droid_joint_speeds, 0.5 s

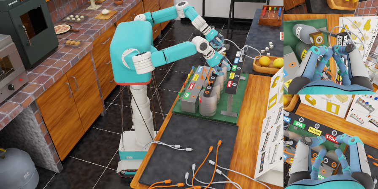R joints 119 93 -105 97 -73 56 -23, 543 -419 312, 60 15 -78, -49 -71 -51, 36, tips 0 -25 123, 25 0 123, 0 25 124, -25 0 123. L joints 101 29 -74 86 -118 72 109, 586 -23 240, 67 -19 -72, 70 49 53, 5, tips 0 13 121, 3 0 116, 0 -6 116, -15 0 121. Torso joints 452. Base. Camera 312 -1726 1138, -13 79 -59, 99 9 -11

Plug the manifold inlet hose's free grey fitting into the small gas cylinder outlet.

[-0.06, 0.12, 0.03, -0.03, -0.01, 0.02, -0.43, 0.71, 0.000, 0.000, 0.000, 0.000, 0.000, 0.000, 0.000, 0.000, 0.000, 0.000, 0.000, 0.000, -0.02, -0.01, -0.01, -0.01, -0.01, -0.01, 0.00, 1.00, 0.000, 0.000, 0.000, 0.000, 0.000, 0.000, 0.000, 0.000, 0.000, 0.000, 0.000, 0.000, 0.000, 0.000, 0.000, 0.000]
